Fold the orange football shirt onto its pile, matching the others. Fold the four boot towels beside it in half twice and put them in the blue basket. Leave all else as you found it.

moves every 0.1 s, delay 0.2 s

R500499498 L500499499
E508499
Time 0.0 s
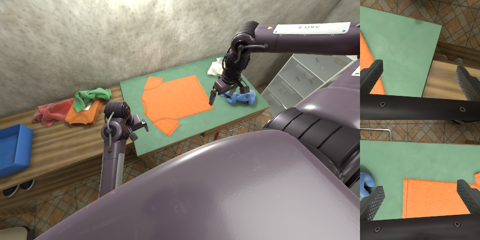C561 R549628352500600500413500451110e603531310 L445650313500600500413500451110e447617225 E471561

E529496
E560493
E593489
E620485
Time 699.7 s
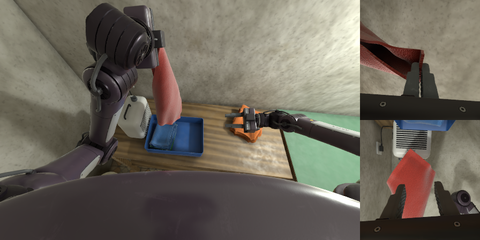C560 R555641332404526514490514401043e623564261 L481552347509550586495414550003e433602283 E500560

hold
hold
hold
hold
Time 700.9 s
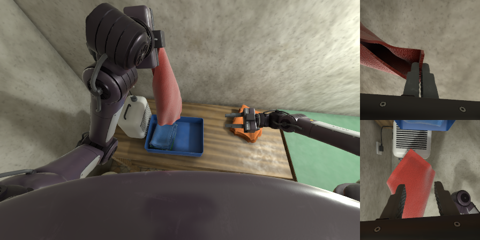C560 R555641332404526514490514401043e623564261 L481552347509550586495414550003e433602283 E500560

B496486498
L502499497 B494480497
B492474497
B491468496
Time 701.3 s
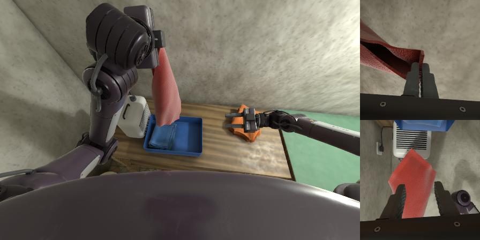C560 R556641332404526514490514401043e626564260 L482552347509550586494414550003e436601283 E500560

B490463495
B488459494
B487455494
B486452494
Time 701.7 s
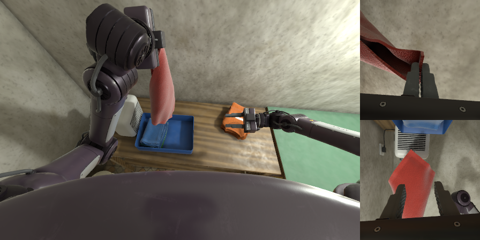C560 R556641332404526514490514401043e624564261 L482552347509550586495414550003e433601283 E500560

B485448494
B484446493
B483444492
B483443492
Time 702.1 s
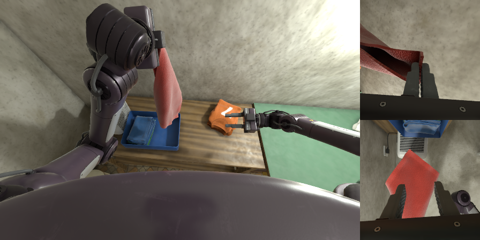C560 R556641332404526514490514401043e627564259 L482552347509550586495414550003e437601283 E500560

B483442492
B483442493
B483442493
B484444493
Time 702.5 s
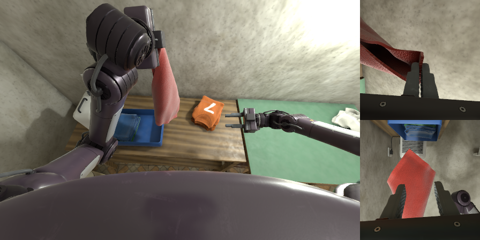C560 R555641332404526514490514402043e626564260 L481552347509550586495414550003e436602283 E500560

B484446492
B485449493
B486452494
B487456494
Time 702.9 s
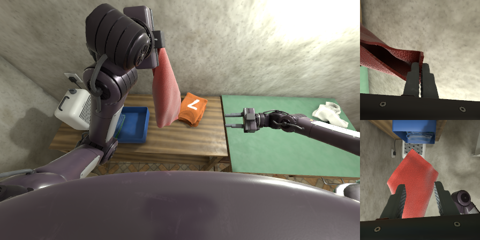C560 R555641332404525514490514401043e625564260 L481552347509550586495414550003e435602283 E500560

B488460495
B490465495
B492470496
B493475497
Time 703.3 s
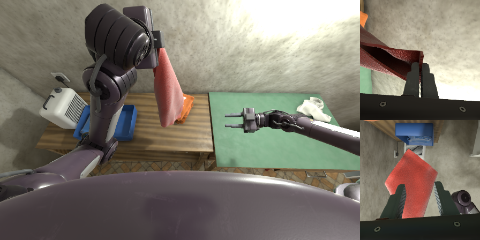C560 R555641332404525514490514402043e622564261 L481552347509550586495414550003e432602283 E500560

B494481498
B496487498
B498494499
B500497500
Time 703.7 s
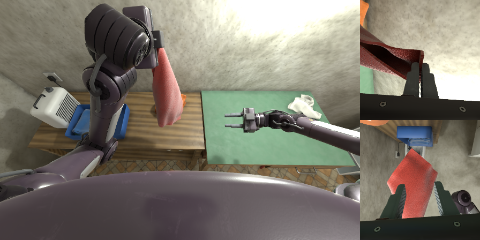C560 R554641332404525514490514401043e623564261 L481552347509550586495414550003e432602283 E500560

B500496500
B499491500
B498485500
B497479499
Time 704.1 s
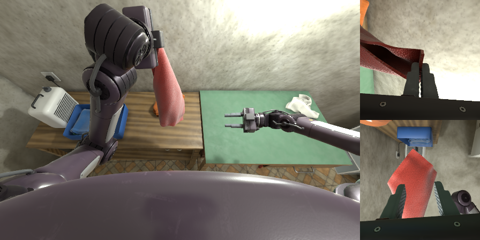C560 R556641332404526514490514401043e625564261 L481552347509550586494414550003e434602283 E500560

B497474499
R502500498 B496469499
B496465499
B496462499
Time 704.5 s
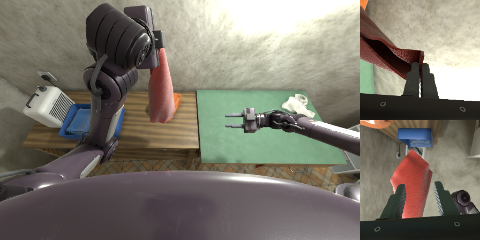C560 R556641332404526514490514402043e625564261 L482552347509550586495414550003e435601283 E500560

B495458499
B494455499
B494451499
B494449499
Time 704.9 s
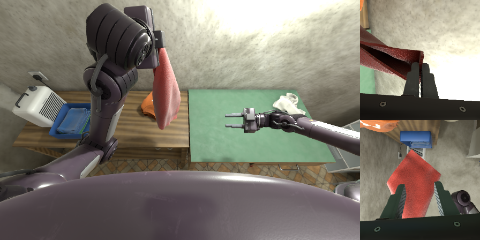C560 R556642332404526514490514401043e626564260 L482552347509550586494414550003e436601283 E500560

B494446499
B493444499
B493443499
B493442498
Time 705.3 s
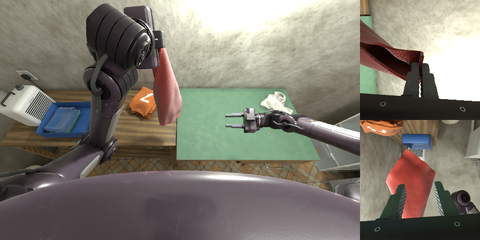C560 R556641332404526514490514402043e627564260 L482552347509550586495414550003e436602283 E500560

B493441498
B493441499
B493442499
B493442498
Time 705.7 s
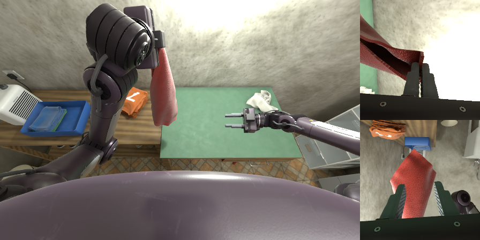C560 R555642332404526514490514402043e623564261 L481552347509550586495414550003e433602284 E500560

B493443498
B493445499
B494447499
B494450499
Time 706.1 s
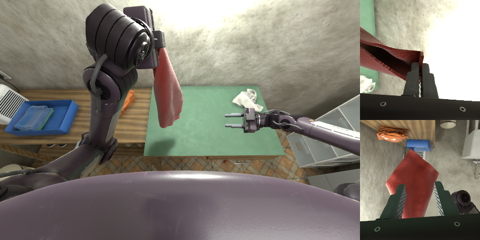C560 R555642332404526514490514401043e626564260 L481552347509550586495414550003e435602283 E500560

B494453499
B495456499
B495460499
B496464499
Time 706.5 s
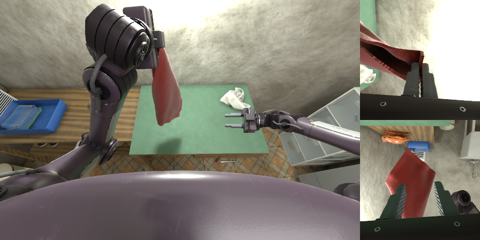C560 R555641332404526514490514401043e623564261 L481552347509550586495414550003e432602283 E500560

B496468499
B497472499
B497477500
B498482500
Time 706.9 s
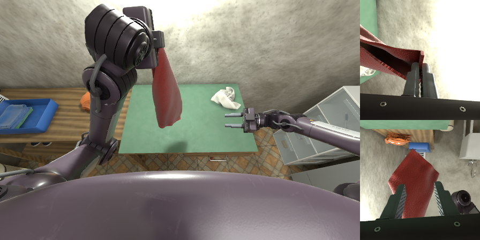C560 R555642332404525514490514401043e624564261 L481552347509550586495414550003e433602283 E500560

B498487500
B499493500
hold
hold
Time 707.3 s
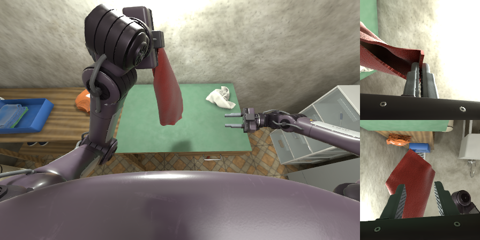C560 R555642332404525514490514401043e622564261 L481552347509550586495414550003e432602283 E500560

hold
hold
hold
hold
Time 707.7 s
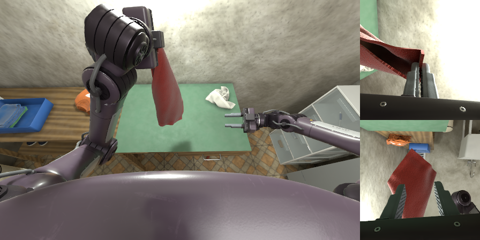C560 R555641332404526514490514401043e624564261 L481552347509550586494414550003e433602283 E500560

hold
hold
hold
hold
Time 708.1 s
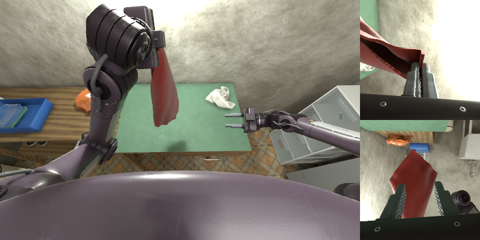C560 R555642332404526514490514402043e623564261 L481552347509550586495414550003e432602283 E500560

hold
hold
hold
hold
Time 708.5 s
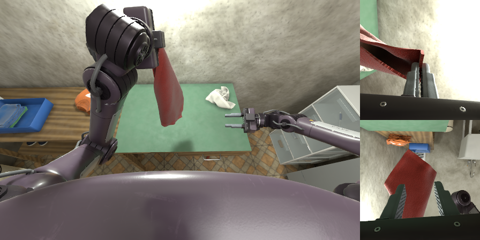C560 R555641332404526514490514401043e623564261 L481552347509550586495414550003e433602283 E500560

hold
hold
hold
hold
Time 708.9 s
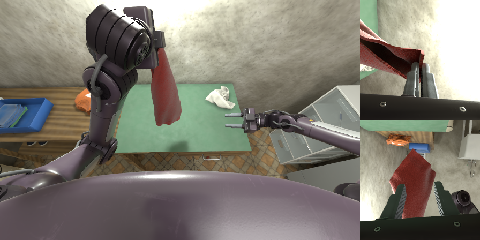C560 R555642332404526514490514402043e623564261 L481552347509550586495414550003e433602283 E500560

hold
hold
hold
hold
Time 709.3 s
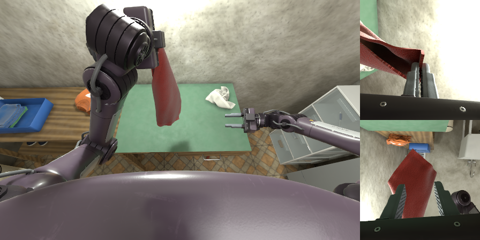C560 R555641332404526514490514401043e623564261 L481552347509550586495414550003e433602283 E500560

hold
hold
hold
hold
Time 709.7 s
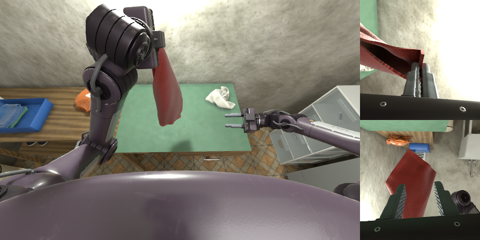C560 R555642332404526514490514401043e623564261 L481552347509550586495414550003e433602283 E500560

hold
hold
hold
hold
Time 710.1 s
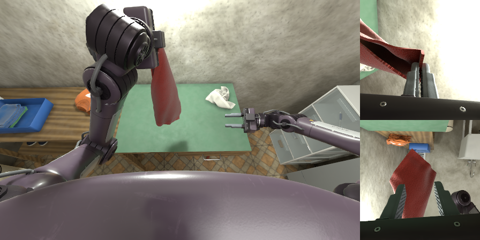C560 R555641332404526514490514401043e623564261 L481552347509550586495414550003e433602283 E500560

hold
hold
hold
hold
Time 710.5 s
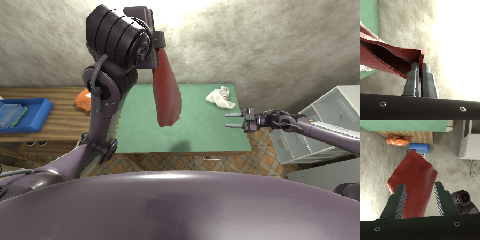C560 R555642332404526514490514401043e623564261 L481552347509550586495414550003e433602283 E500560

hold
hold
hold
hold
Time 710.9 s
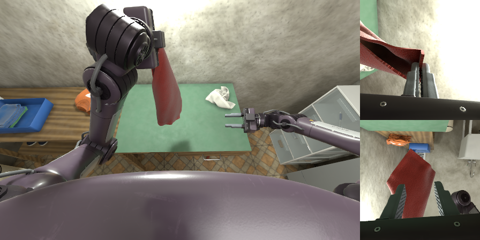C560 R555642332404526514490514401043e623564261 L481552347509550586495414550003e433602283 E500560

hold
hold
hold
hold
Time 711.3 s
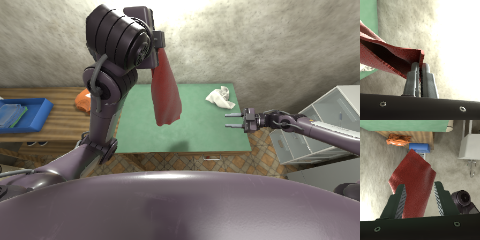C560 R555642332404526514490514401043e623564261 L481552347509550586495414550003e433602283 E500560

hold
hold
hold
hold
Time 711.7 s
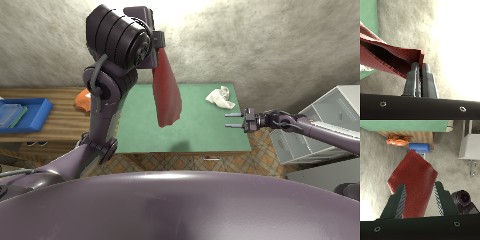C560 R555642332404526514490514401043e623564261 L481552347509550586495414550003e433602283 E500560

hold
hold
hold
hold
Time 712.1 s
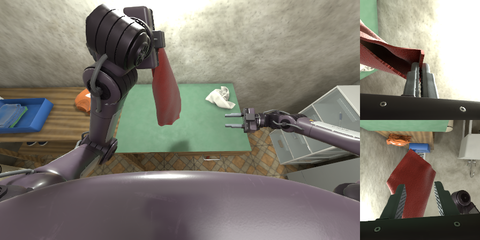C560 R555642332404526514490514401043e623564261 L481552347509550586495414550003e433602283 E500560

hold
hold
hold
hold
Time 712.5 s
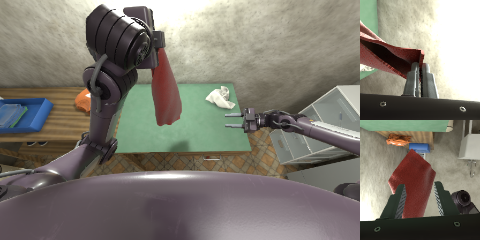C560 R555642332404526514490514401043e623564261 L481552347509550586495414550003e433602283 E500560

hold
hold
hold
hold
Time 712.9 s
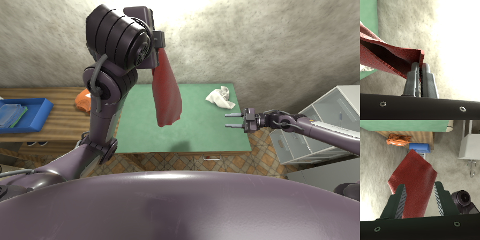C560 R555642332404526514490514401043e623564261 L481552347509550586495414550003e433602283 E500560

hold
hold
hold
hold
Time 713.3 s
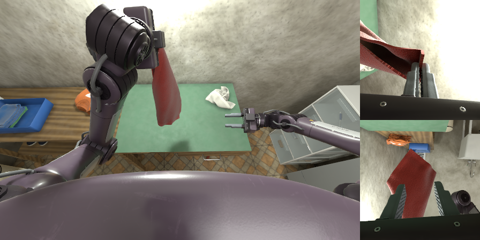C560 R555642332404526514490514401043e623564261 L481552347509550586495414550003e433602283 E500560

hold
hold
hold
hold
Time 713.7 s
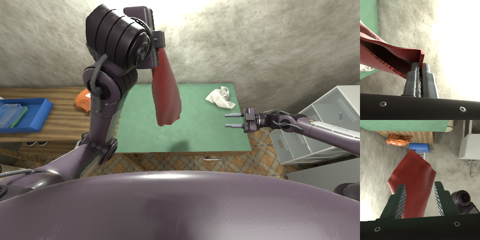C560 R555642332404526514490514401043e623564261 L481552347509550586495414550003e433602283 E500560

hold
hold
hold
hold
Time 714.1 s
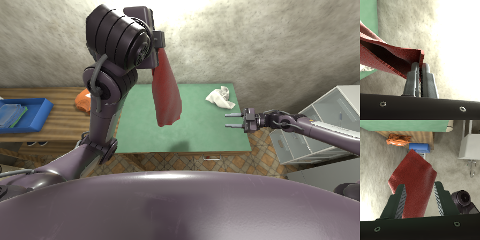C560 R555642332404526514490514401043e623564261 L481552347509550586495414550003e433602283 E500560

hold
hold
hold
hold
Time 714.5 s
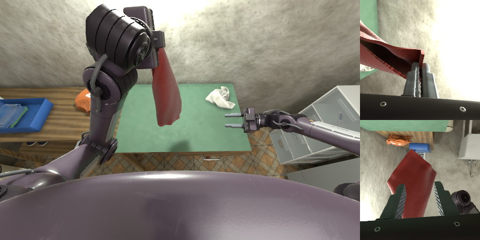C560 R555642332404526514490514401043e623564261 L481552347509550586495414550003e433602283 E500560

hold
hold
hold
hold
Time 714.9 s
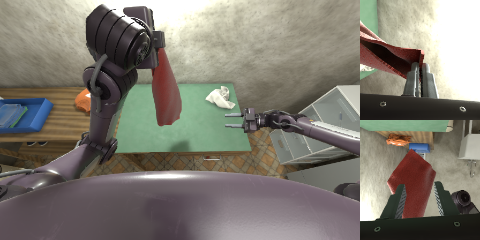C560 R555642332404526514490514401043e623564261 L481552347509550586495414550003e433602283 E500560

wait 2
L498501500503500500500
L498502501505501500500
L498502501506501499500
L498502502507501499500
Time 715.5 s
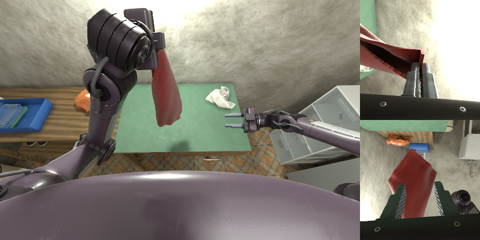C560 R555642332404526514490514401043e623564261 L481552348509546589495411546003e430602282 E500560

L498503502508502500500
L498503502509502500500
L499503502509502499500
L499502502509502499500
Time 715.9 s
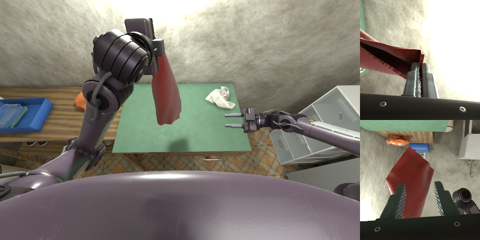C560 R555641332404526514490514402043e623564261 L481554349511536593496407537003e419602278 E500560

L499502501510502500500
L499501500510502500500
L499500500509502500500
L500500499507502500500
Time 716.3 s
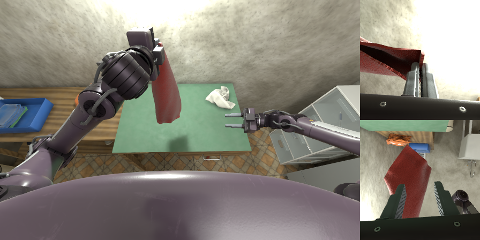C560 R555641332404526514490514401043e623564261 L481555351514523596496403523003e399589277 E500560

L500500499506502500500
L502500498506504500500
L501499499506505500500
L496500499504505499500
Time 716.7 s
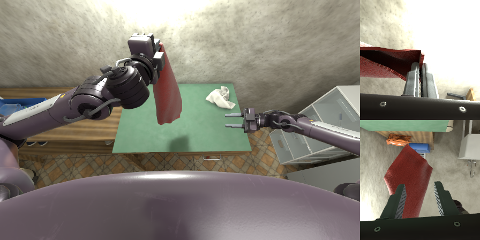C560 R555642332404526514490514401043e623564261 L482555351517513598497401513003e385562280 E500560

L495499499502507499500e488496483
L497499497501510500500e487513477
L497499496500512501500
L498498495500513501500
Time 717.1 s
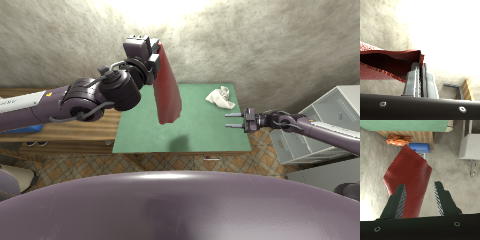C560 R555642332404526514490514401043e623564261 L481555351528509596497401510003e378555274 E500560

L498498495500513501500
L498499495499513500500
L498498495499513500500
L498498494500513500500
